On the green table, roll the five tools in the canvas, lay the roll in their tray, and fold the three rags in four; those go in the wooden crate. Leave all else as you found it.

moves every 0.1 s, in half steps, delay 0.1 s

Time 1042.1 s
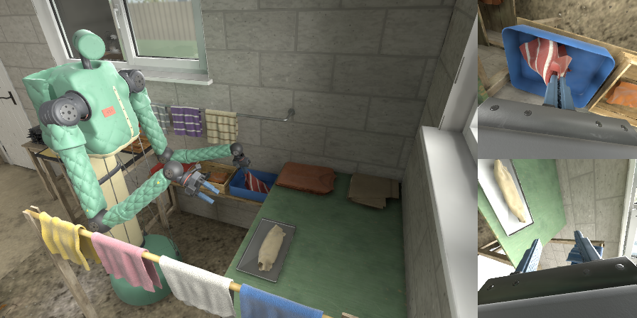C532 R463706496582547468543412483060e314752515 L493795670525596512410518539003e355758679

L493432480503504488500e495500496
L493432480503504488500e496500494
L493434480503504488500e499500493
L494438478499502487500
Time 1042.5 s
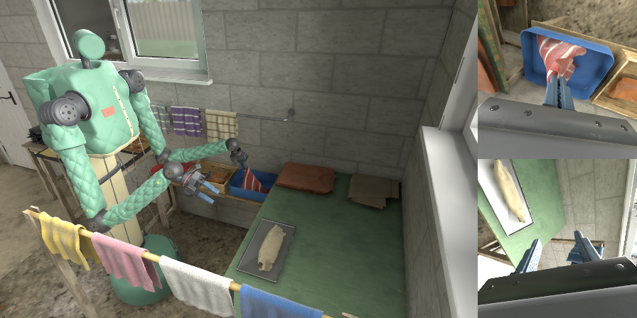C532 R463706496582547468543412482060e314752515 L492782666533593514413525542003e352759678

L495440476497502488500
L496462485497502492500
L496482494
hold
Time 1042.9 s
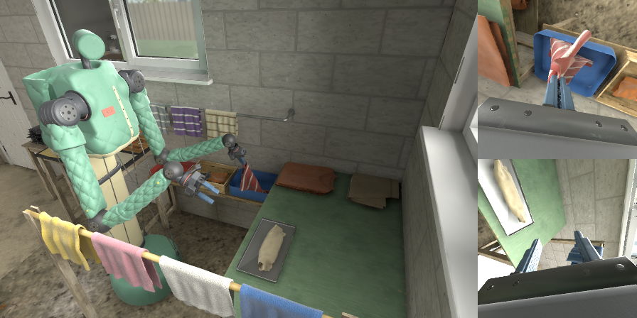C532 R463706496582547468543412482060e314752515 L492772662540591512415532543003e351759677

hold
L498474490496502494500
L495450481492504488500
L492436473491504485500e498502484
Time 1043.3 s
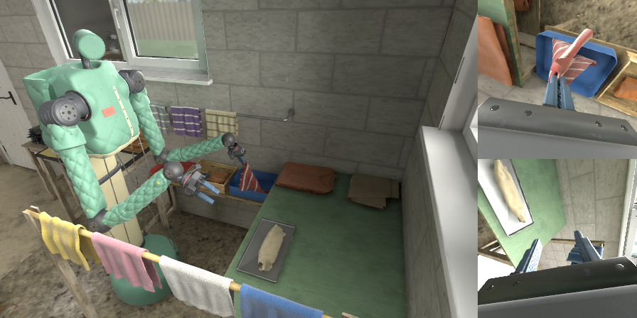C532 R463706496582547468544412482060e314752515 L492769661542590510416535543003e350759677

L492436473493504486500e497502481
L493436471493504486500e501500483
L495438472493504486500e501500487
L493438471491504485500e502500486
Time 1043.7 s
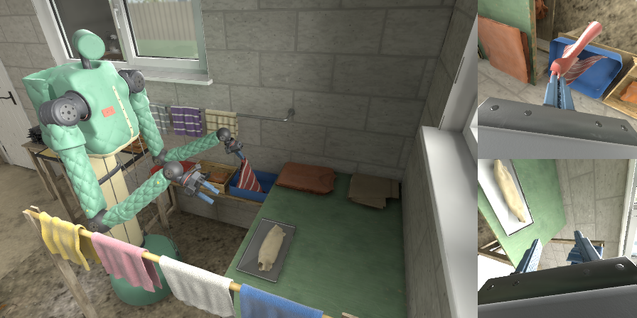C532 R463706495582547468543412482060e314752515 L490755654552585503422546543003e348759674

L493438471491504485500e503500484
L491438470491506485500e503500484
L491438470493504486500e505500483
L490438467490504487500e507500479
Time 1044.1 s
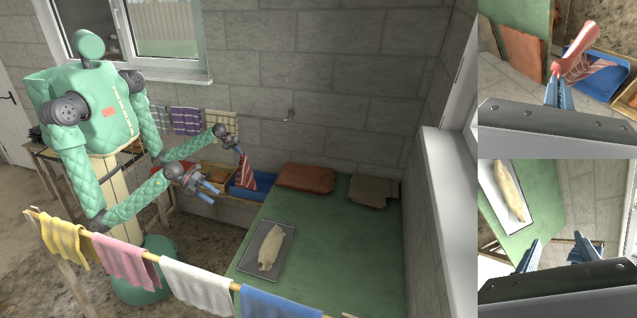C532 R463706496582547468544412482060e314752515 L489742648560580496429556542003e347760671

L491438466490504487500e508500477
L490438463488504486500e507498475
L491438461488502486500e507498473
L491438461488502486500e508498471
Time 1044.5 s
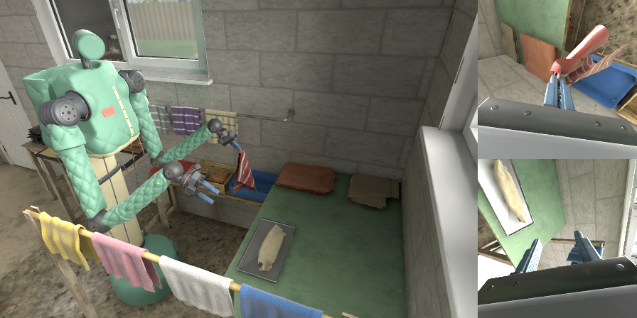C532 R463706495582547468543412482060e314752515 L487730640567573489435565539003e347760667

L489436460488502486500e509498469
L489436460488502486500e510498467
L489438460488504486500e511496470
L489438460488504486500e511496470
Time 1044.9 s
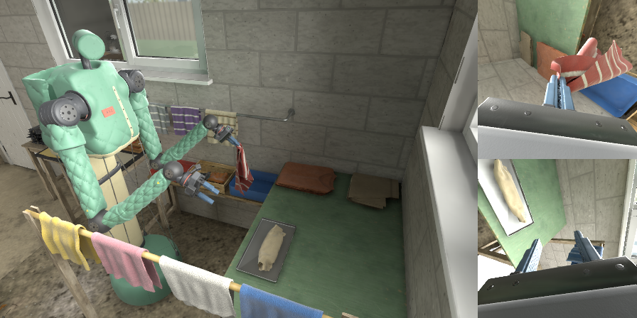C532 R463706495582547468543412482060e314752515 L485719633573567483441573535003e347760662

L489438460488502486500e510496467
L490440463490502487500e512496468
L490438463488502486500e513494469
L490436463488502488500e514494467
